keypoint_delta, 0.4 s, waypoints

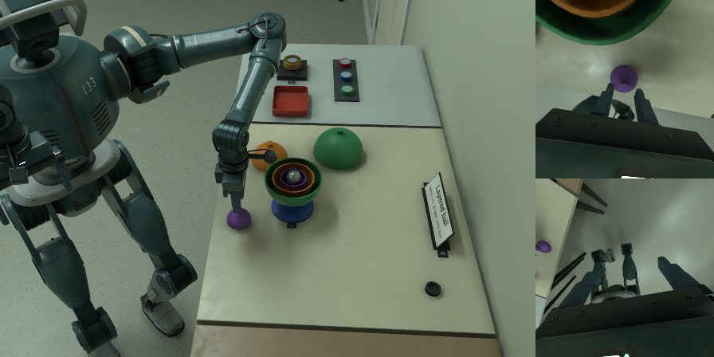R -429 701 658, 0 100 0, -75 0 -66, 110. L -89 962 891, 1 100 0, -5 0 -100, 36. Base. Camera 1039, -1 70 71, 100 2 0

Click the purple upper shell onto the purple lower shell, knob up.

R500500500 L501509500499501500499501500 B500500500
